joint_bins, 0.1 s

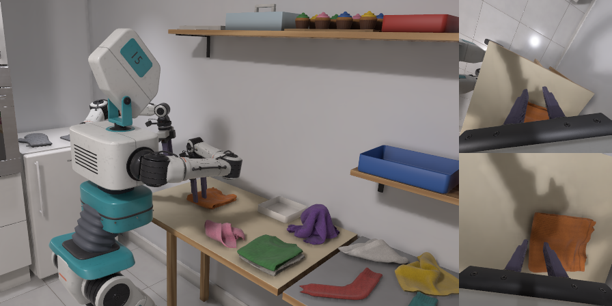R joints 82 10 -87 88 -105 90 -12, 469 13 820, 12 0 -99, 99 0 12, 41. L joints 109 53 -99 107 102 -86 -2, 457 229 938, 8 -8 -99, 82 58 2, 39. Torso joints 289. Base. Camera -621 -1211 1514, 69 67 -28, 70 -71 4

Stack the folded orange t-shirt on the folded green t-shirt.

126 127 127 126 126 126 128 83 128 128 128 128 128 128 128 77 128 128 128 128
